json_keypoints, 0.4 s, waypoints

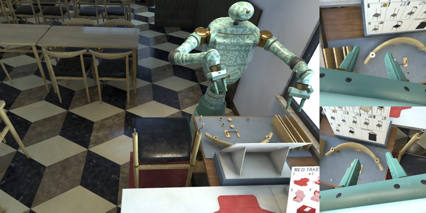R 564 -175 1194, 56 29 -78, 47 -88 0, 56. L 641 263 1137, 37 -10 -92, -27 -96 0, 56. Base. Camera 1653 -596 1976, -76 4 -65, 1 100 5
{"right": {"points": [497.4, -210.1, 1287.6, 546.2, -141.3, 1194.1, 582.1, -208.6, 1194.4]}, "left": {"points": [596.3, 275.8, 1247.3, 630.9, 226.5, 1136.7, 651.2, 300.1, 1136.6]}, "base": [0.0, 0.0, 0.000]}

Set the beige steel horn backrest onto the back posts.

{"right": {"points": [497.8, -212.0, 1287.9, 546.5, -143.0, 1194.5, 582.4, -210.3, 1194.7]}, "left": {"points": [597.3, 273.9, 1247.4, 631.9, 225.3, 1136.5, 651.5, 299.1, 1136.6]}, "base": [-2.3, 13.9, 0.007]}
